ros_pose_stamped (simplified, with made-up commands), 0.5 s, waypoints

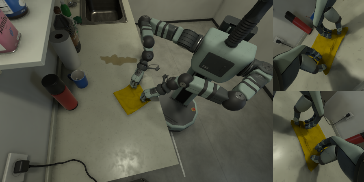R 416 -342 25, 12 0 -99, 99 1 12, 22, tips 13 22 104, 18 56 105, 3 57 105, -11 53 102. L 456 -245 26, 9 -9 -99, -66 74 -13, 23, tips 13 -22 105, 17 -57 105, 3 -57 105, -11 -54 102. Camera 822 -136 755, -44 -22 -87, -55 83 7
right_pose: {position: {x: 0.4157, y: -0.3422, z: 0.0246}, orientation: {x: 0.702, y: 0.710, z: 0.043, w: 0.041}}
right_gripper: {position: 0.0217}
right_thumb: {thumb_x: 0.0127, thumb_y: 0.0221, thumb_z: 0.1044}
right_index: {index_x: 0.0177, index_y: 0.0558, index_z: 0.1052}
right_middle: {middle_x: 0.0034, middle_y: 0.0569, middle_z: 0.1050}
right_ring: {ring_x: -0.0105, ring_y: 0.0535, ring_z: 0.1025}
left_pose: {position: {x: 0.4560, y: -0.2445, z: 0.0263}, orientation: {x: -0.356, y: 0.932, z: -0.059, w: 0.026}}
left_gripper: {position: 0.0226}
left_thumb: {thumb_x: 0.0125, thumb_y: -0.0217, thumb_z: 0.1045}
left_index: {index_x: 0.0174, index_y: -0.0567, index_z: 0.1053}
left_middle: {middle_x: 0.0032, middle_y: -0.0572, middle_z: 0.1050}
left_ring: {ring_x: -0.0108, ring_y: -0.0537, ring_z: 0.1021}

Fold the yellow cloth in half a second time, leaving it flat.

right_pose: {position: {x: 0.4146, y: -0.3409, z: 0.0204}, orientation: {x: 0.701, y: 0.710, z: 0.050, w: 0.047}}
right_gripper: {position: 0.0277}
right_thumb: {thumb_x: 0.0128, thumb_y: 0.0194, thumb_z: 0.1045}
right_index: {index_x: 0.0177, index_y: 0.0595, index_z: 0.1052}
right_middle: {middle_x: 0.0034, middle_y: 0.0600, middle_z: 0.1050}
right_ring: {ring_x: -0.0105, ring_y: 0.0605, ring_z: 0.1025}
left_pose: {position: {x: 0.4542, y: -0.2441, z: 0.0224}, orientation: {x: -0.355, y: 0.932, z: -0.068, w: 0.032}}
left_gripper: {position: 0.0283}
left_thumb: {thumb_x: 0.0126, thumb_y: -0.0187, thumb_z: 0.1045}
left_index: {index_x: 0.0174, index_y: -0.0597, index_z: 0.1053}
left_middle: {middle_x: 0.0032, middle_y: -0.0596, middle_z: 0.1050}
left_ring: {ring_x: -0.0108, ring_y: -0.0597, ring_z: 0.1021}
